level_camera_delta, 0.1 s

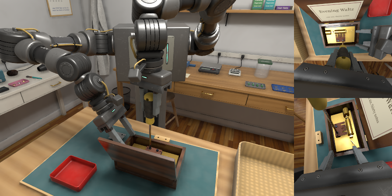R -72 406 478, 53 82 -21, -37 0 -93, 59. L 7 278 461, 0 100 0, -78 0 63, 33. Camera 488, 0 47 88, 100 1 0

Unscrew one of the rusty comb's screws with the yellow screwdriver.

R500504500500500501501 L500499499500509500468
